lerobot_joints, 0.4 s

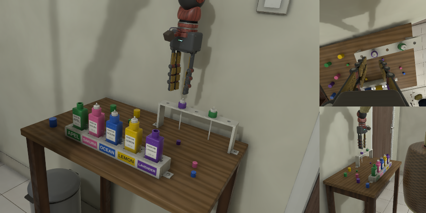R joints 10 44 26 63 0 47 -14, 734 -127 179, -1 0 -100, 7 -100 0, 39. Torso joints 400. Base. Camera 110 -671 433, 65 66 -38, 73 -68 9
{"j1.pos": 10.4, "j2.pos": 43.6, "j3.pos": 26.4, "j4.pos": 62.8, "j5.pos": 0.2, "j6.pos": 47.4, "j7.pos": -14.3, "grip.pos": 29, "t1.pos": 400.0, "forward.pos": 0.0, "left.pos": 0.0, "turn_left.pos": 0.0}

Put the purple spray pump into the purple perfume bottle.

{"j1.pos": 10.7, "j2.pos": 47.3, "j3.pos": 25.2, "j4.pos": 59.4, "j5.pos": 0.4, "j6.pos": 47.9, "j7.pos": -27.2, "grip.pos": 29, "t1.pos": 400.1, "forward.pos": 0.0, "left.pos": 0.0, "turn_left.pos": 0.0}
